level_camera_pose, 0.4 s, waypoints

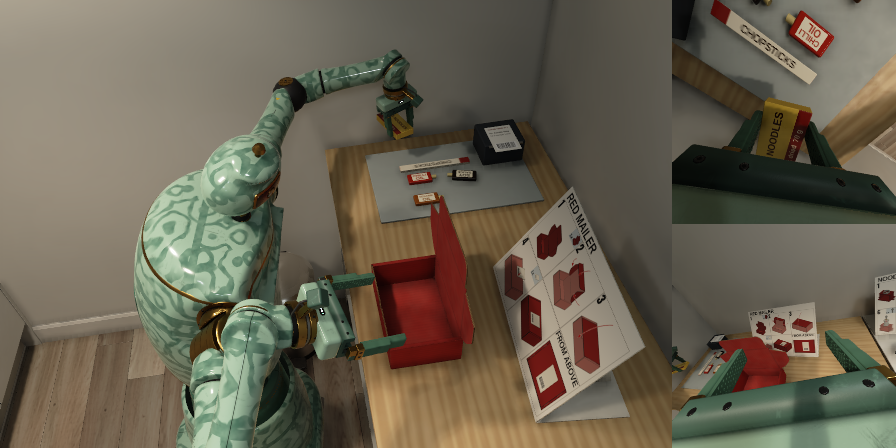R 7 779 578, 89 29 36, 35 8 -93, 110. L 100 1106 1476, 9 100 3, -89 9 -45, 58. Base. Camera 1225, -6 71 70, 100 8 0
R502695394589529536535508407110 L525777619509600503411509455058 B500500500

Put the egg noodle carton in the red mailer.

L520778584508600502408509462050 B500500499
